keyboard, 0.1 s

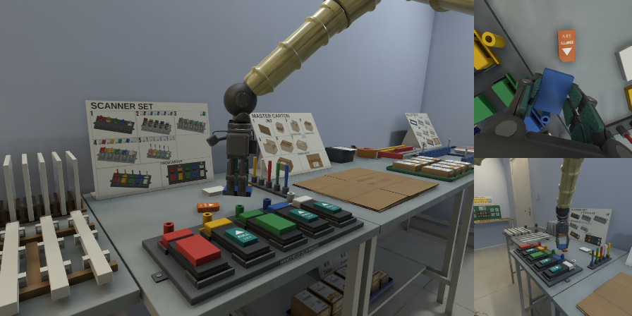R 7 218 734, 0 100 0, 14 0 99, 49. Base. Camera 297, 0 19 98, 100 -2 0

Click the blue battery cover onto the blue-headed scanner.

> d15 r1 s10 e4 x8
